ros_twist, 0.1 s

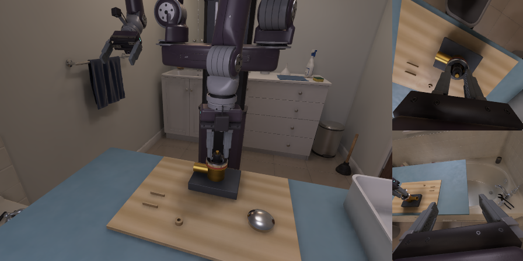R 256 -309 1164, 81 10 -58, 14 -99 2, 94. L 422 88 966, 0 0 -100, -29 96 0, 31. Base. Camera 882 170 1240, -87 -27 -42, -30 95 1

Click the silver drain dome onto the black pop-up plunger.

right_twist: {linear: {x: 0.001, y: -0.003, z: -0.001}, angular: {x: 0.00, y: 0.00, z: 0.00}}
right_gripper: {position: 0.094}
left_twist: {linear: {x: 0.005, y: 0.032, z: 0.078}, angular: {x: -0.10, y: 0.25, z: 0.63}}
left_gripper: {position: 0.031}
cmd_vel: {linear: {x: 0.000, y: 0.000}, angular: {z: 0.00}}
